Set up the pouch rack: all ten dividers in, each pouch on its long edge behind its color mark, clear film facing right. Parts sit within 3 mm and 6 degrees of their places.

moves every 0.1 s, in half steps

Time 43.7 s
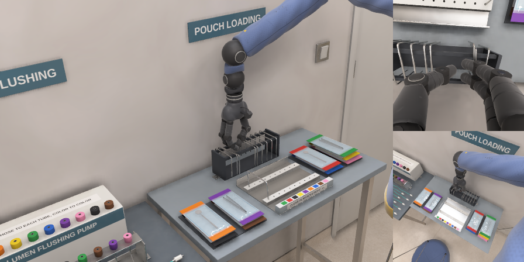C526 R525683598500600500417500444008t500485676i515515678m485515678e618543618

R489490487
R490494489
hold
hold
hold
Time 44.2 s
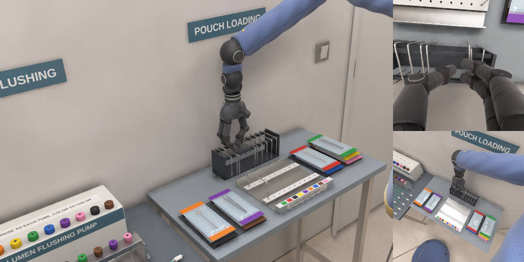C526 R523683597500600500417500444007t500485676i515515678m485514678e617543617

R507496476
R515496455
R523496434e498498499
R526498425
R522506432
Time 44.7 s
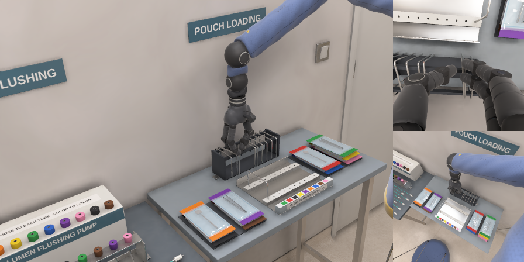C526 R527683585500600500417500444007t500485676i515515678m485514678e616542617

R515516451
R508524475
R503526490
R504516500
R508502502
